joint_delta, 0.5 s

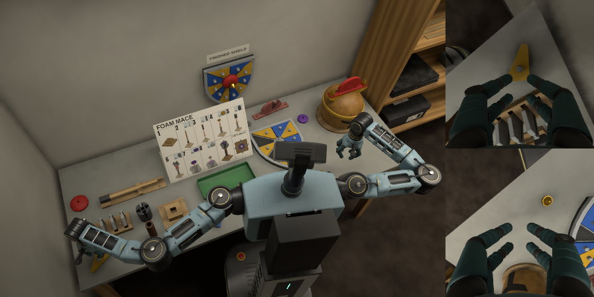R joints 114 97 -111 131 90 -94 -35, 333 -361 135, 0 0 -100, 34 94 0, 22, tips 19 -19 131, 19 19 131, -19 19 131, -19 -19 131. L joints 94 129 -98 70 -91 85 11, 52 738 79, 1 -1 -100, 34 94 0, 21, tips 19 19 131, 19 -19 131, -19 -19 131, -19 19 131. Torso joints 617. Base. Camera -491 297 1515, 55 -7 -83, -13 -99 0

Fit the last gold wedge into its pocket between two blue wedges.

R499500499500499501500501i500500500m500500500r500501500 L527499471492486488508499i500500500m500500500r500500500 B500500500
